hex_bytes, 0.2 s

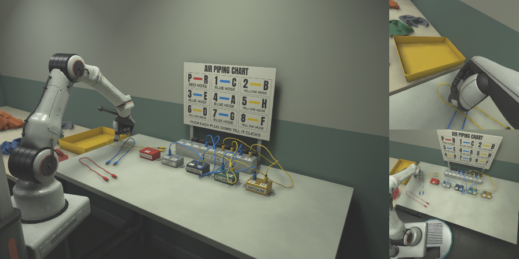R -435 556 1535, -23 97 0, -6 -2 100, 0, tips 25 57 155, 26 74 157, 10 64 89, -14 61 79, -31 59 72. Base. Camera 596, 0 30 95, 100 -1 0

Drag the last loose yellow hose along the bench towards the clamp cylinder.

83A7FC6198237AB7A5FF58008008007FF7F4800800800800800800800800800800800800800
